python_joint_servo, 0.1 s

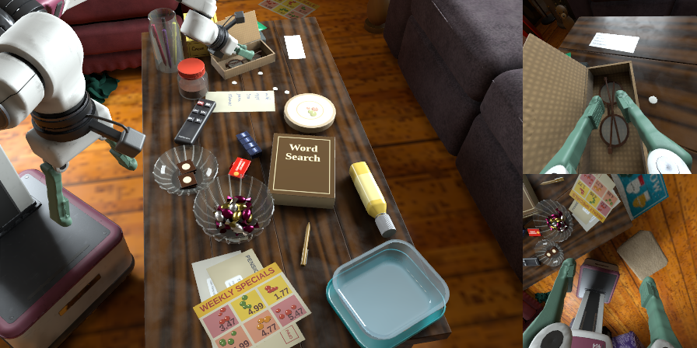R joints 116 8 3 -157 114 -161, 528 3 853, 0 0 -100, 0 -100 0, 100. L joints -33 84 70 -138 34 82, 215 739 507, 20 70 -69, 96 -28 0, 20. Torso joints 397. Camera 937 -193 1350, -37 53 -76, 81 58 0
right.servo_j([2.022, 0.134, 0.061, -2.735, 1.997, -2.806])
right.gripper.move(0.100)
left.servo_j([-0.577, 1.458, 1.230, -2.411, 0.596, 1.427])
left.gripper.move(0.020)
torso.move(0.397)

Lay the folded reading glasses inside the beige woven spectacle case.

right.servo_j([2.016, 0.134, 0.071, -2.735, 2.002, -2.804])
left.servo_j([-0.659, 1.583, 1.262, -2.278, 0.577, 1.448])
